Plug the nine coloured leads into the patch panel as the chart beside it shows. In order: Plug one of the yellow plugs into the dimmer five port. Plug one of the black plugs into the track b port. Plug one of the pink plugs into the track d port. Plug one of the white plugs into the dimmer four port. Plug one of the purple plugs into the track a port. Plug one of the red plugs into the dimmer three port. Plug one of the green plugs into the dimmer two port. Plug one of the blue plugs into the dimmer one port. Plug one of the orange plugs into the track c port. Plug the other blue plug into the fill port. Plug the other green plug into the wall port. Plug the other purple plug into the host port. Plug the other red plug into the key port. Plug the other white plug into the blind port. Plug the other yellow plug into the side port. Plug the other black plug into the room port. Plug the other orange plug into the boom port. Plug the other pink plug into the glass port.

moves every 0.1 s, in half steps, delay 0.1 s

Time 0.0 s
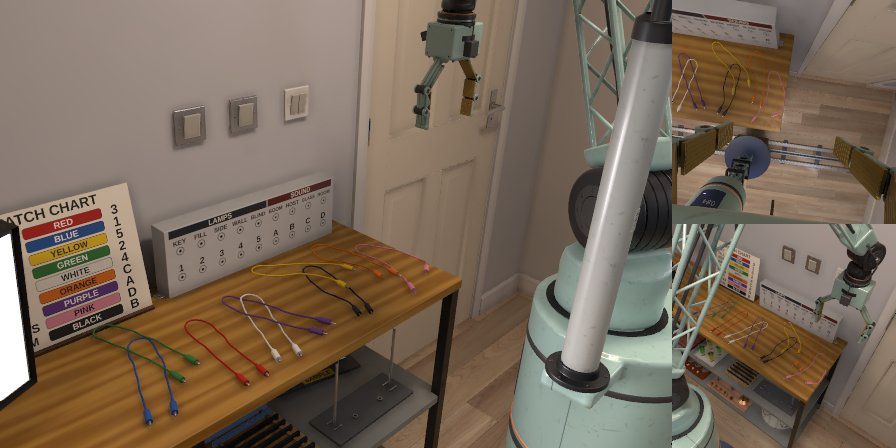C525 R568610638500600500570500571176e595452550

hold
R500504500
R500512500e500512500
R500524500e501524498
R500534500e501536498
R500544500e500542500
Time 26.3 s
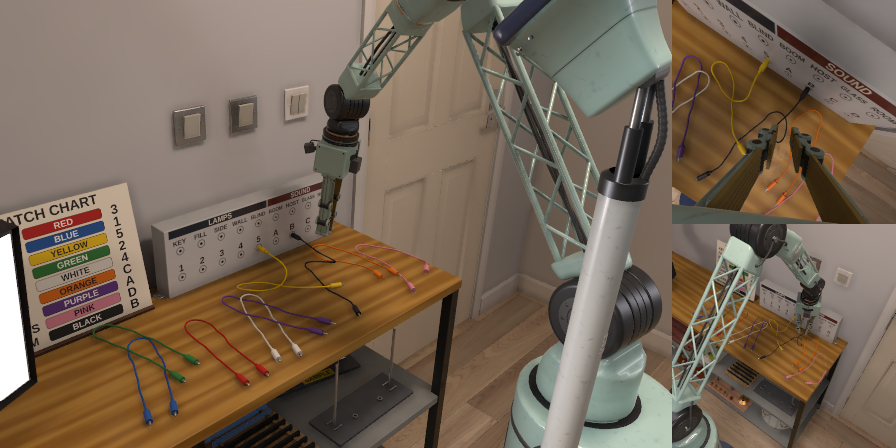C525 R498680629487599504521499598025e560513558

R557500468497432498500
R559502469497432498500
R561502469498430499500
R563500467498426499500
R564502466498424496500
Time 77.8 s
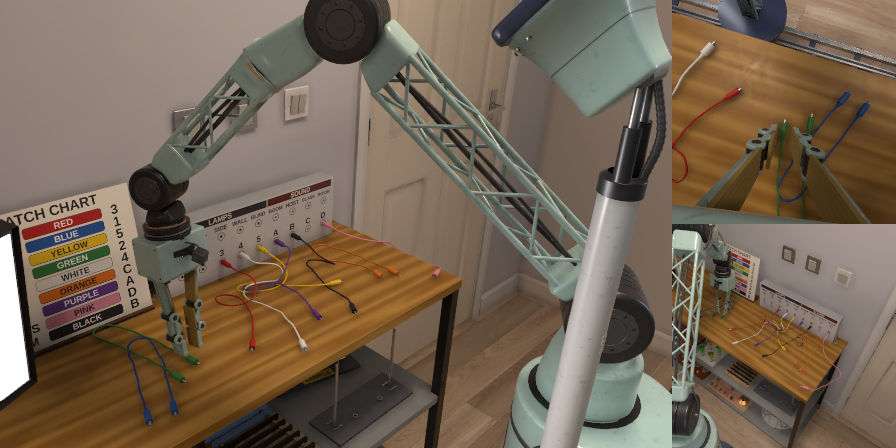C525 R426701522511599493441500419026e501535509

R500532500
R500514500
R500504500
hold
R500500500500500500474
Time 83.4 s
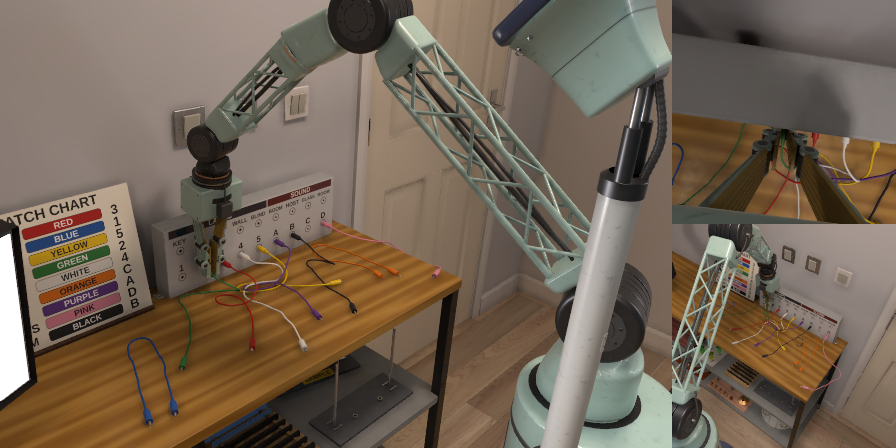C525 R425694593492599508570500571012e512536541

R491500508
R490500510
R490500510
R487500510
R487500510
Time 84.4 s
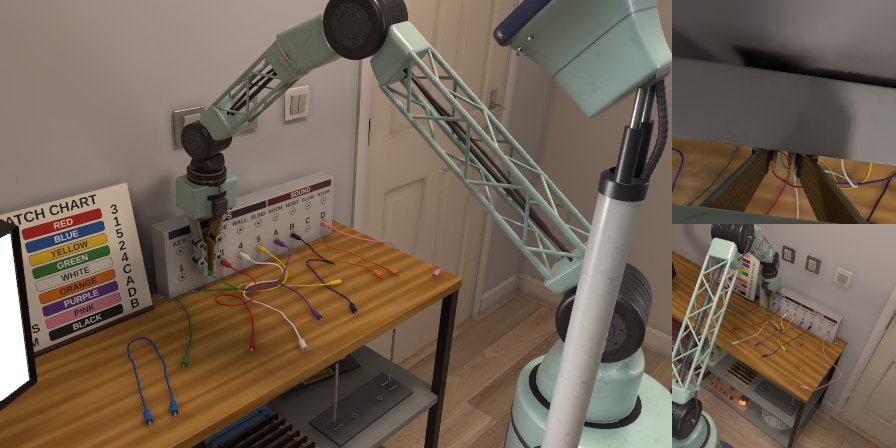C525 R423693595493600507571500571012e510538542

hold
R487500510
R488500509
R494500505
R500500500
hold
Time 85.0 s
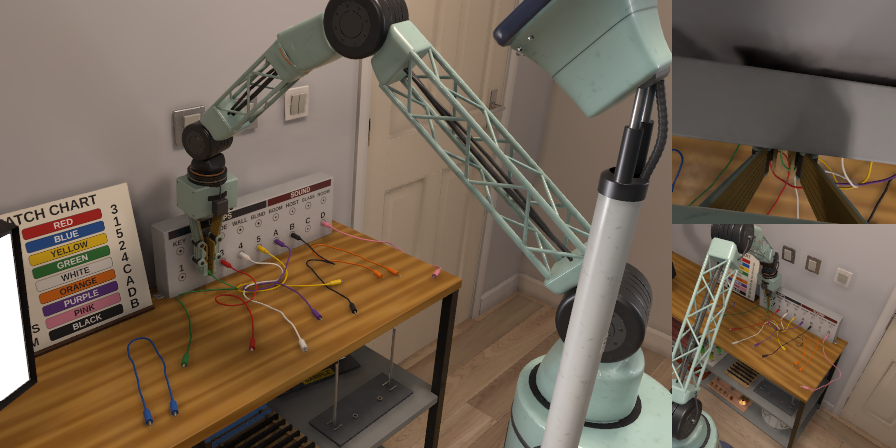C525 R423694595492599508571500571012e511537542

R500498500
hold
hold
R500500500502500501513
hold
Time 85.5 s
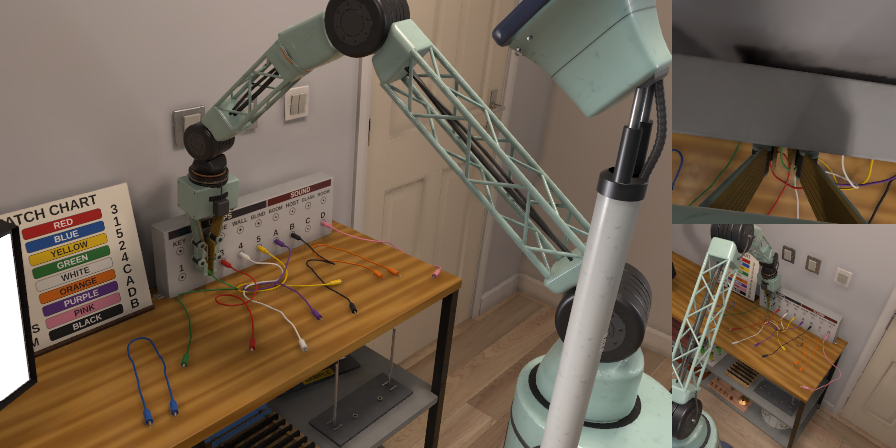C525 R423694595491599509571500571012e511537542

hold
hold
R500500500
hold
R502486497
R508464493
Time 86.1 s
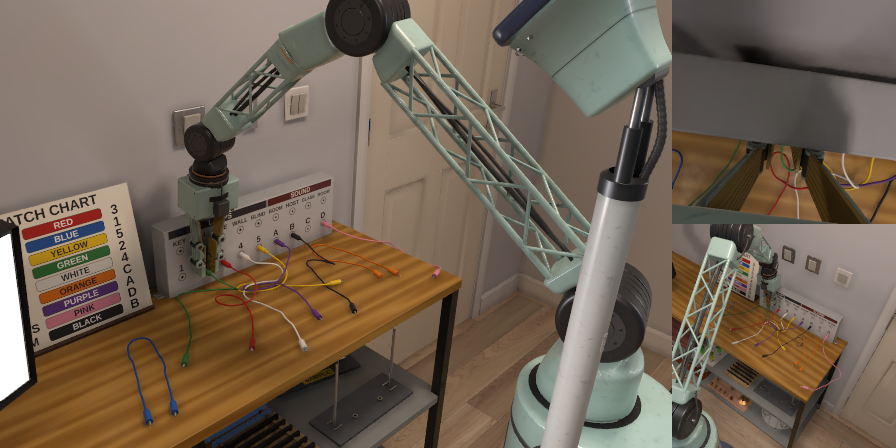C525 R423693595491599509571500571025e512536541

R525444474500498500500
R553440447500494500500
R564450416498476499500
R553468397498446499500
R530486387500426497500
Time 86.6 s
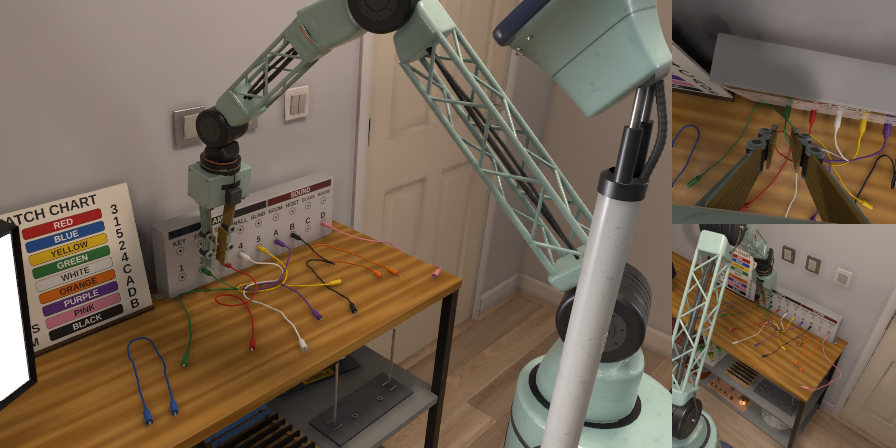C525 R434680579488599508556500583025e524521530

R512494391498418496500
R499498396496416495500
R492504401496416495500
R489504399497416498500
R488504398496416499500
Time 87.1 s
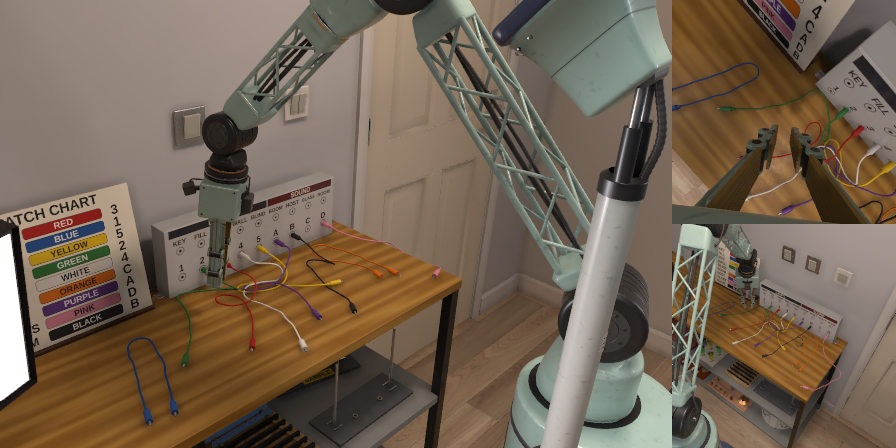C525 R435679552488599500484498599025e526516519

R489502396496414499500
R488502393497412498500
R486502389497408498500
R486504386496406499500
R487504382496404499500
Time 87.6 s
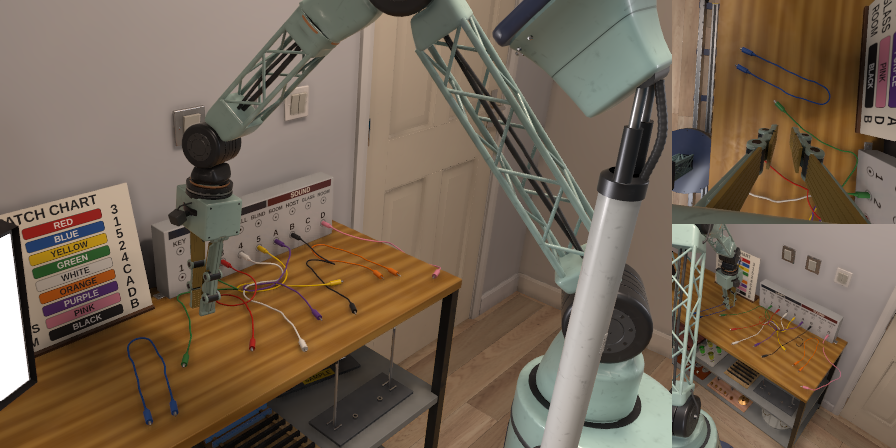C525 R432680527492599492422499563025e522516508

R487504379496402499500
R486504376496400499500
R487502382496408499500
R488502390496428499500
R489502406497450500500
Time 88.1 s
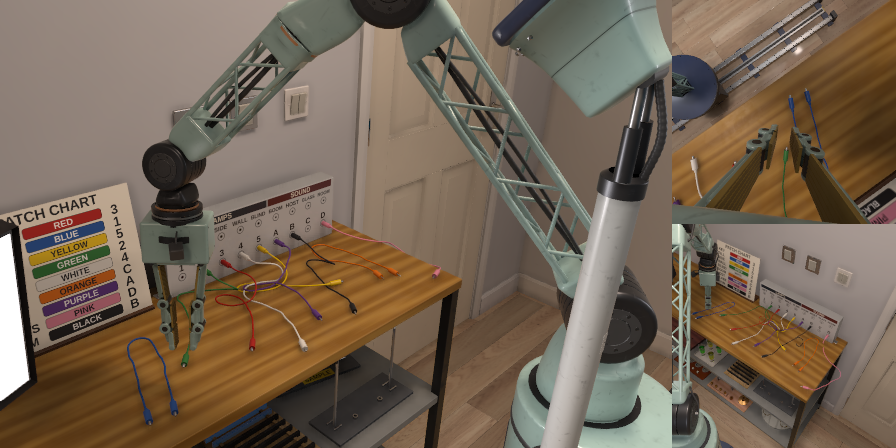C525 R429680496502599489402500483025e515519493

R492502431497474500500
R496502456497490500500
R497502480
hold
hold
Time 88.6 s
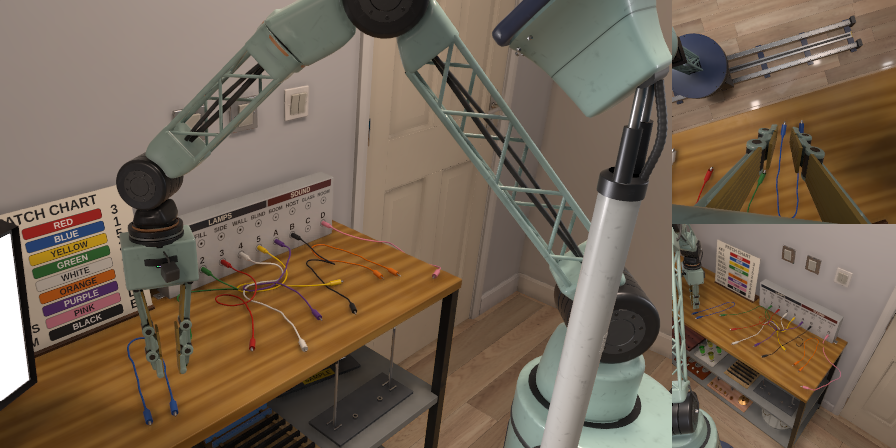C525 R427680482504599490406500465025e514520487

hold
hold
R496522505
R496544509
R493570512
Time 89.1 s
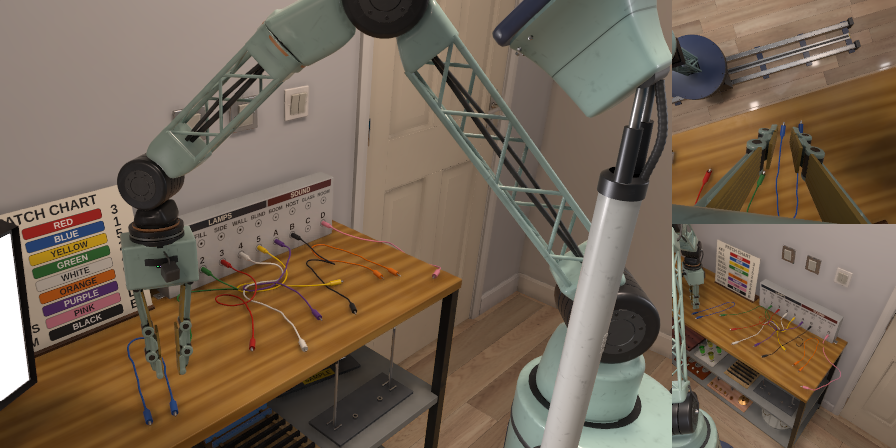C525 R427683483504599489406500466025e511522488

R495576514
R496576509
R499562504
R500544500
R500532503
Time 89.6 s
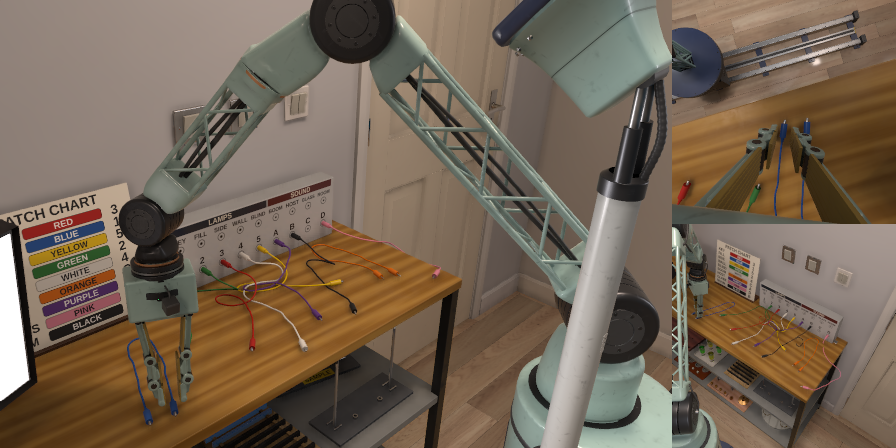C525 R426701485505599488406500466025e501531490

R500514500
hold
R500500500
R500502500500500500475
R500500500
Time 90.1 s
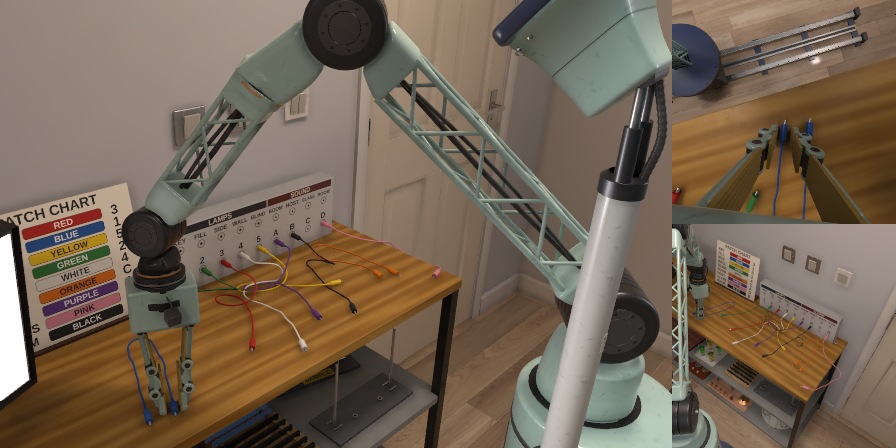C525 R426704486504599489406500466025e501532490

hold
hold
hold
hold
hold
hold
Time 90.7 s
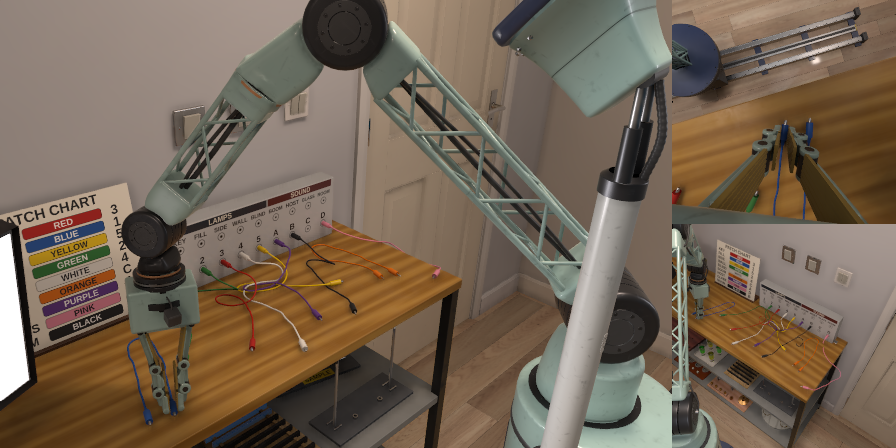C525 R426704486504599489406500466012e501532490

R500476500
R501450506500506500500
R504424531500528500500
R505424559498554499500
R509444584498578499500
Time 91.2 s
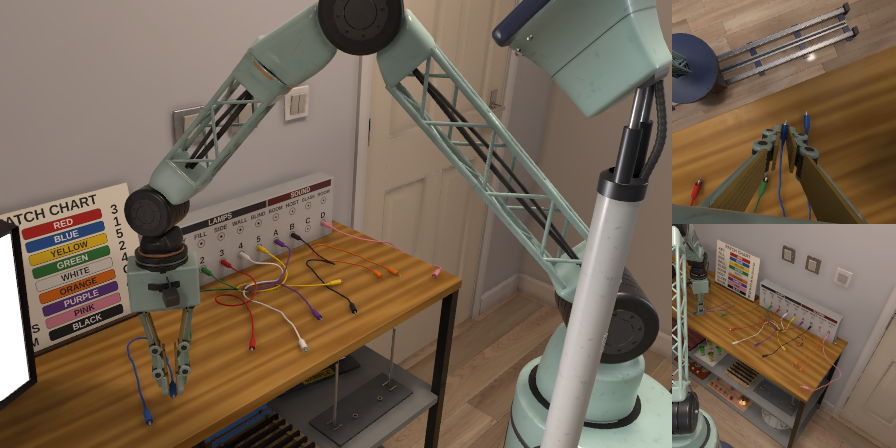C525 R427689494500599488400499493012e509524493

R508474599498590499500
R510496606501594498500
R510498606501594498500
R509498600503592500500
R512498597503590500500
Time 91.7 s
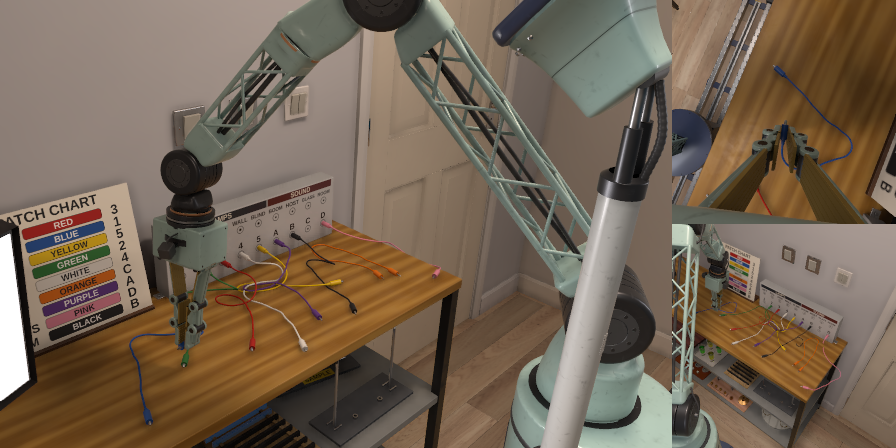C525 R429687521491599489429501571012e517520507

R511498594504586498500
R510498593504584498500
R507500590504582498500
R505500589506582499500
R503502588506580499500
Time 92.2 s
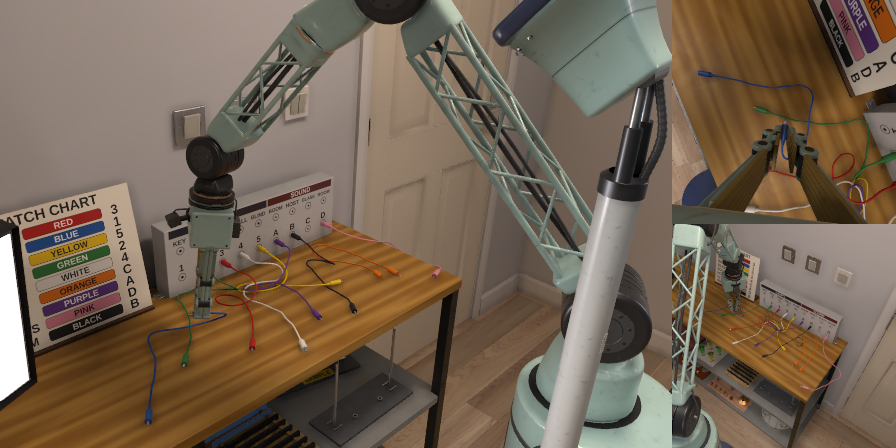C525 R432687545488599498498502600012e520519517

R497504586503578500500
R491506584503578500500
R479512587503576500500
R464516593504576498500
R450522592504562498500
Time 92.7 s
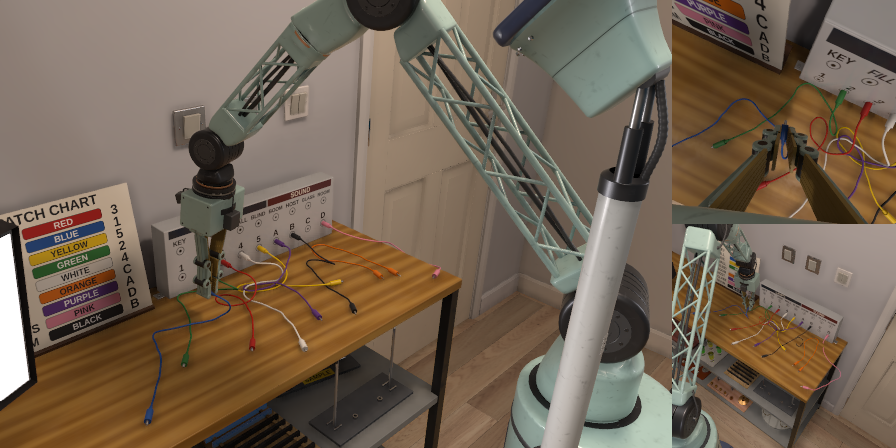C525 R426689568491599506563501577012e516526526

R442526579504534501500
R447522560505512504500
R458518541
R475510523
R488506509
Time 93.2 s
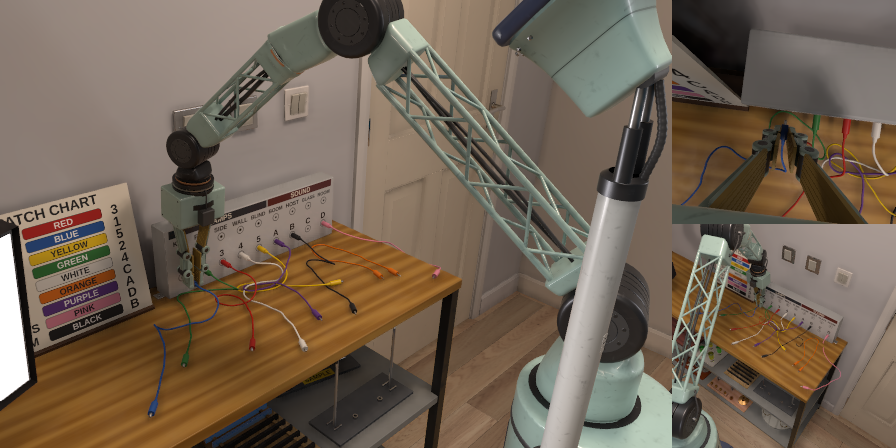C525 R416693581492599508571500571012e508537534

hold
hold
hold
R500500500
hold
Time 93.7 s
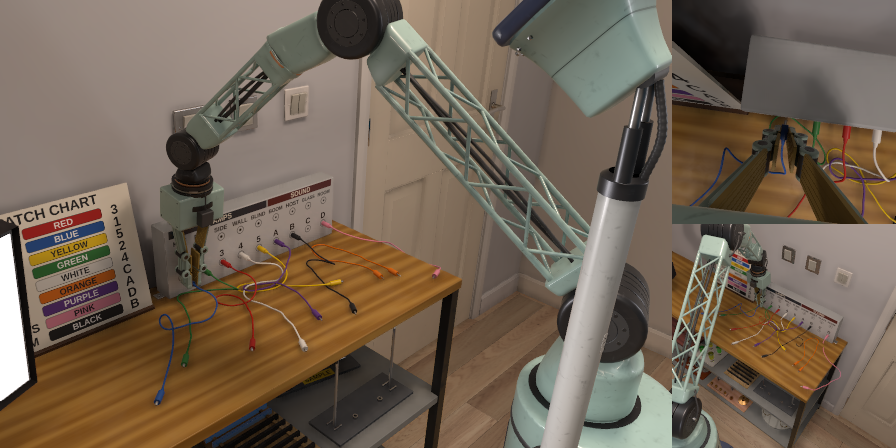C525 R416693581491599508571500571012e508537534

hold
hold
hold
hold
R495500504
R492500507
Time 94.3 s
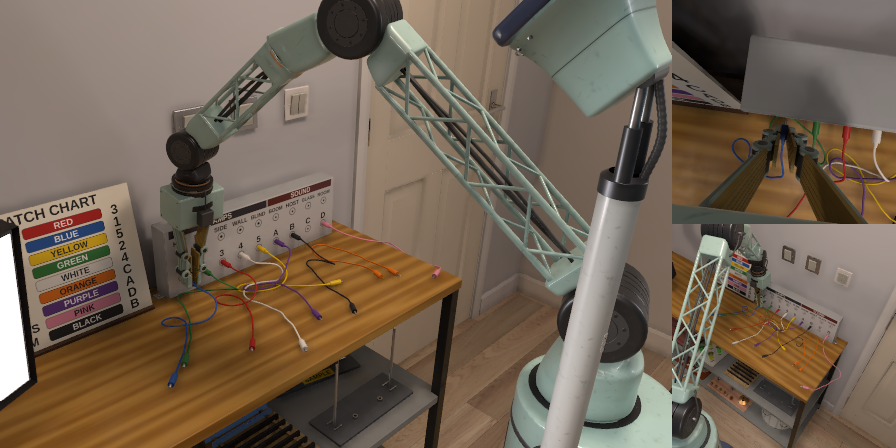C525 R416693581491599508570500571012e507537534

R491500508
R492500507
R494500508
R494500508
R492500507
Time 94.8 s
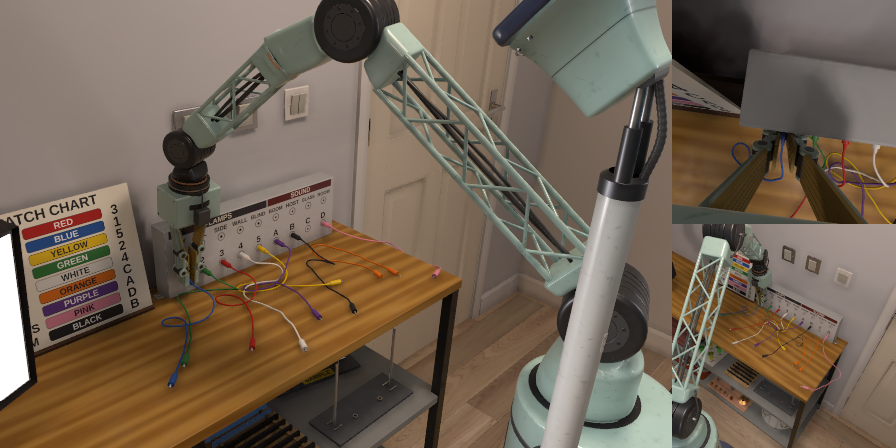C525 R414694583492599508570500571012e506539535

R491500508
R490498510
R489500512
R486500512
R486500512
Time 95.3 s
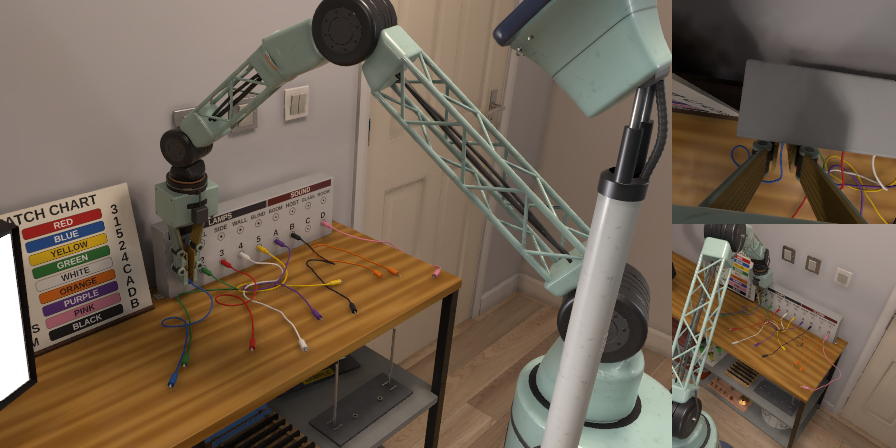C525 R413694584492599507571500571012e505540536

R486500512
R485500513
hold
hold
R492500507
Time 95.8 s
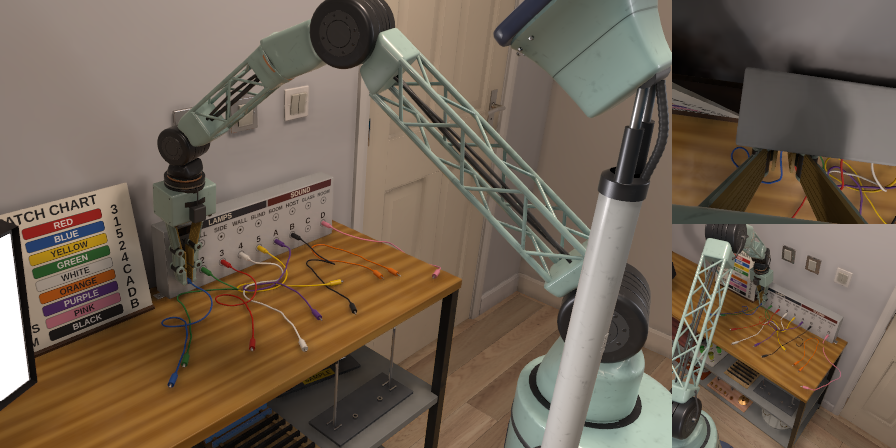C525 R412694585493600507571500571012e504541537

R497500500505500504510
R498500499503500502506
hold
hold
R500500500
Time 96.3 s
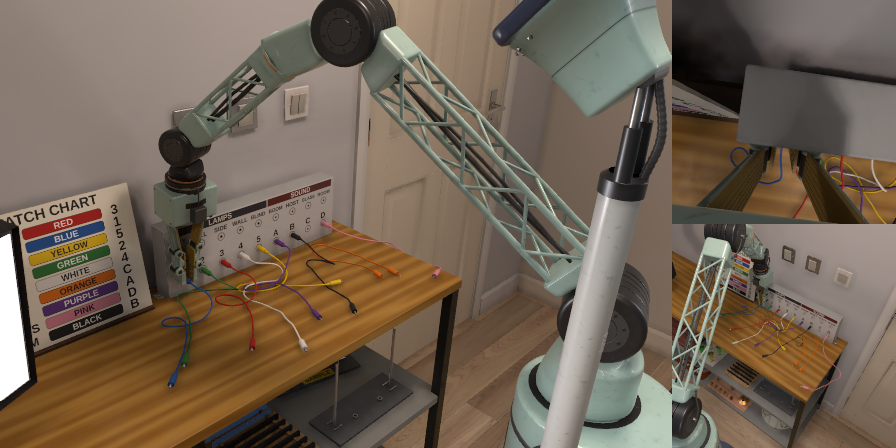C525 R412694584492599508571500571018e505540536

R510500490
R520500480
R526498472
R525498474
R517500485500500500500
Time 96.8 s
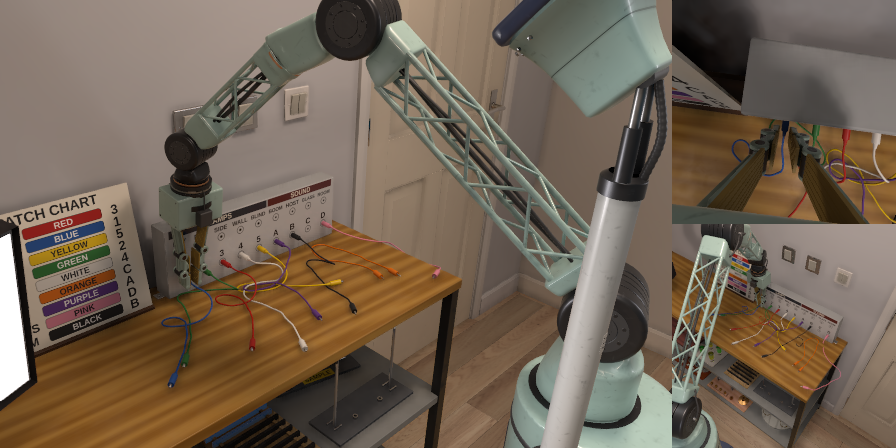C525 R417693580491599509571500571018e508536533

R506500495
R500500500
R498498499498500499491
hold
R500500500
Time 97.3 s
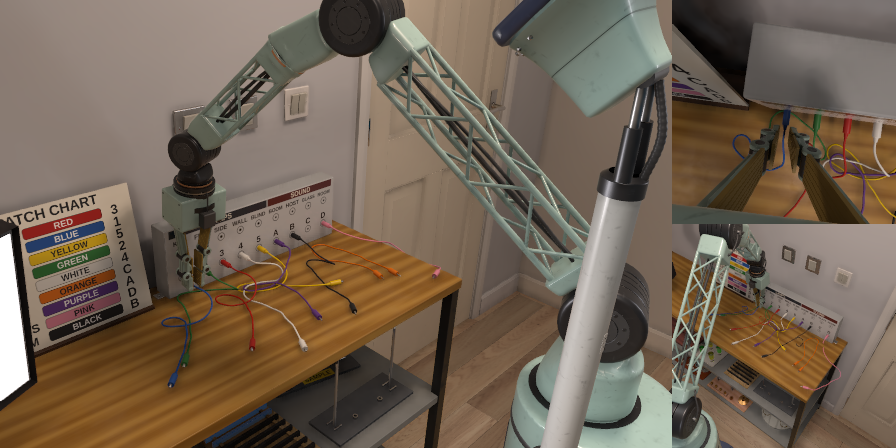C525 R418693579492599509571500571010e508536533

hold
hold
hold
R498500503
R494500505
R492500507
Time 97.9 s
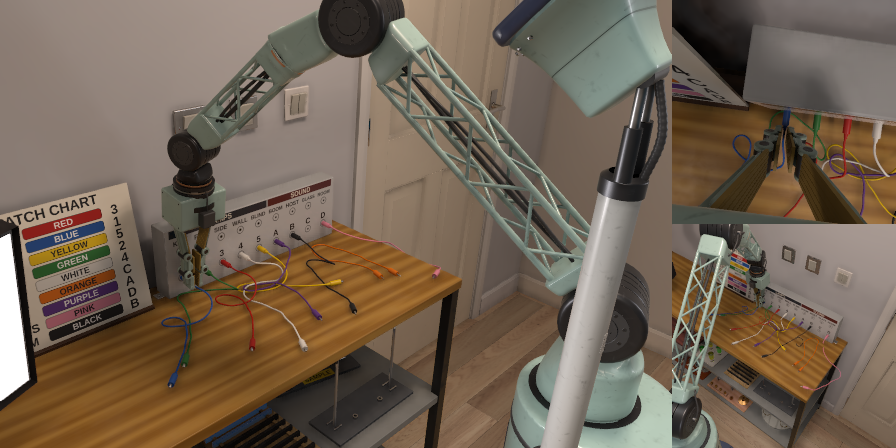C525 R417693579492599508571500571009e508536533

R491502508
R489502512
R486502515
R482502517
R481502518
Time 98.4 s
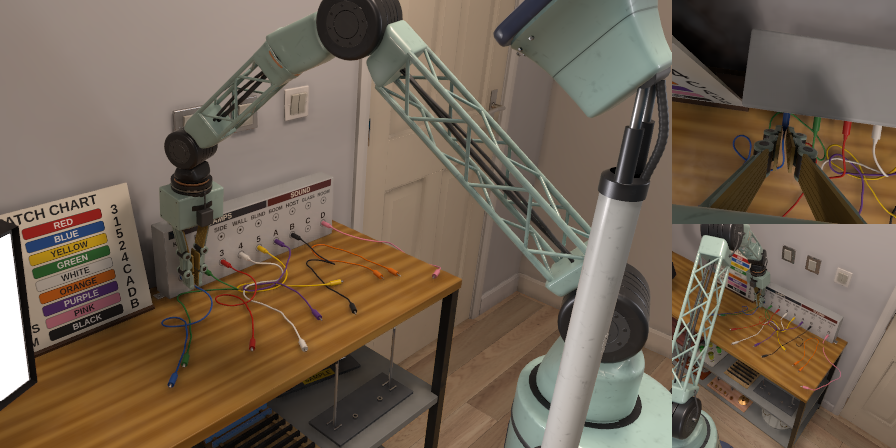C525 R417693579494600507571500571009e507537534

hold
hold
R491502508
R500502500
R502502497
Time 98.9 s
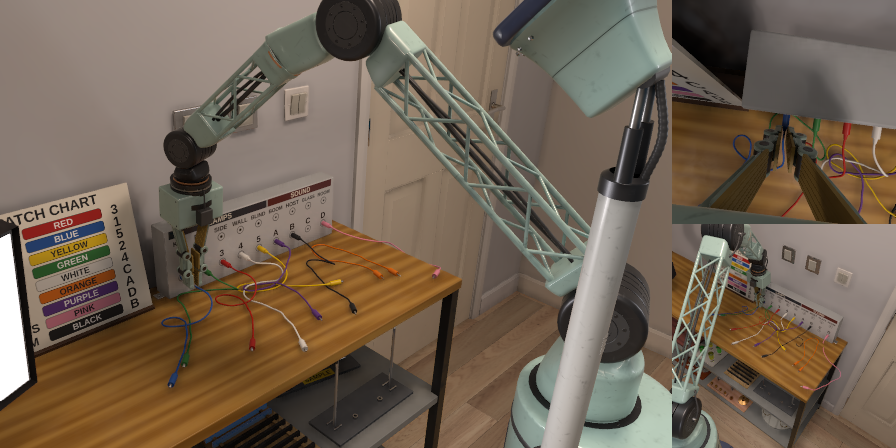C525 R417693579492599508571500571009e508537534

hold
hold
hold
hold
R500500500500500500517
hold
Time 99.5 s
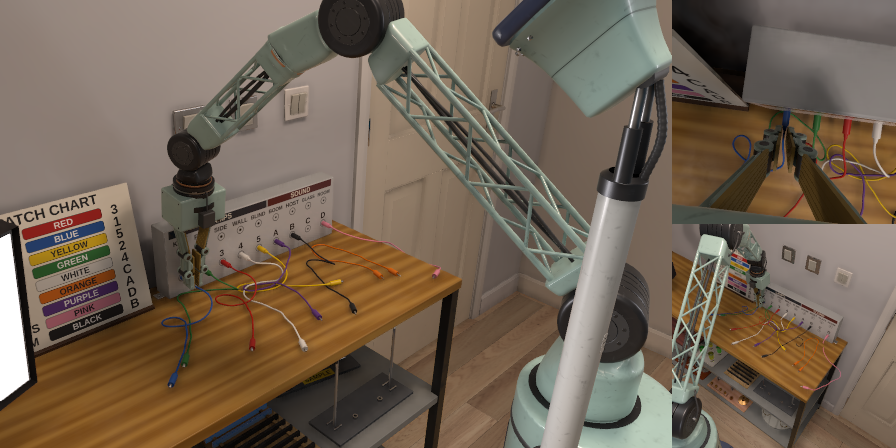C525 R417693579492599508571500571009e508536533

hold
hold
hold
hold
R501496498
R504478495
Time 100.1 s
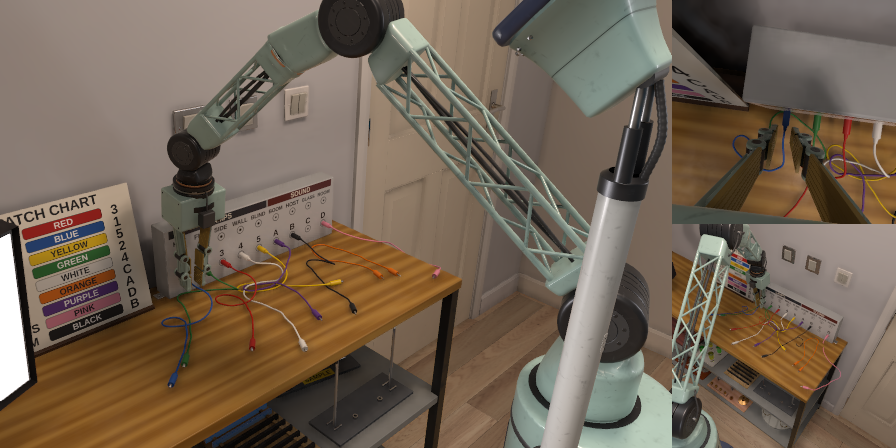C525 R418693579492599508571500571026e508536533

R512456487
R538442463500502500500
R565442444500508500500
R592456452500530500500
R611474476498554499500
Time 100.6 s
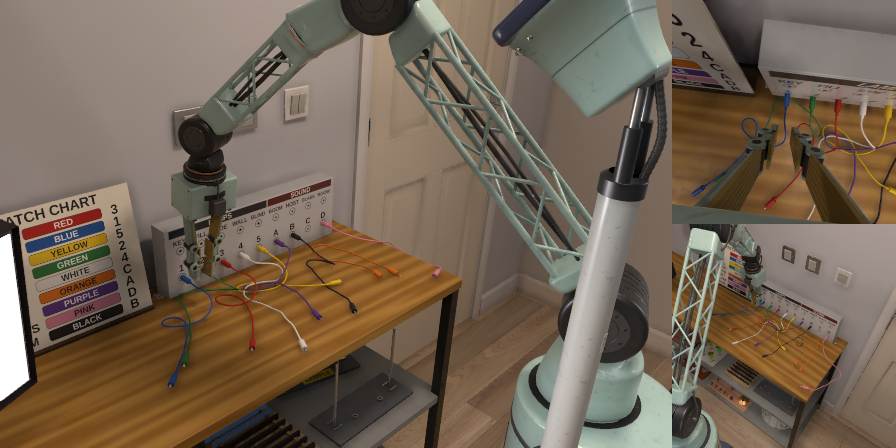C525 R430681570491599510577501564026e521521525

R614492509498572496500
R605496530498580496500
R597502544498584496500
R598502550498586496500
R600502554498590496500
